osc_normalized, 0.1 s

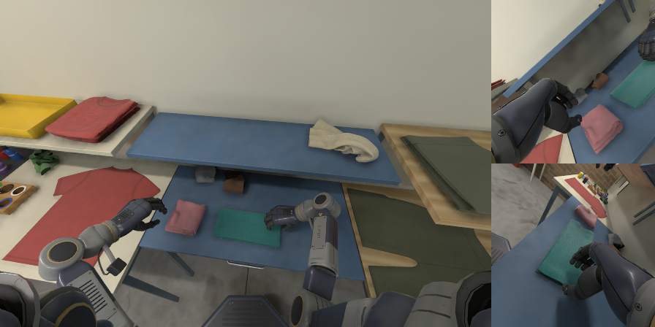R 407 -128 840, 2 10 -99, 15 98 11, 43, tips 15 18 124, 21 76 125, 4 76 125, -13 76 122, -27 78 109. L 377 281 1011, 37 -20 -91, -80 43 -42, 21, tips 15 -29 124, 21 -64 125, 4 -65 125, -13 -65 122, -28 -67 110. Base. Head 0 48. Camera 111 0 1566, 67 0 -75, 0 -100 0

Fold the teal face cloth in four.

[0.001, -0.002, -0.021, 0.000, 0.000, 0.000, 0.11, 0.000, 0.000, 0.000, 0.000, 0.000, 0.000, 0.000, 0.000, 0.000, 0.000, 0.000, 0.000, 0.000, 0.000, 0.000, 0.000, 0.000, 0.000, 0.000, 0.000, 0.000, 0.56, 0.000, 0.000, 0.000, 0.000, 0.000, 0.000, 0.000, 0.000, 0.000, 0.000, 0.000, 0.000, 0.000, 0.000, 0.000, 0.000, 0.000, 0.000, 0.000, 0.000]
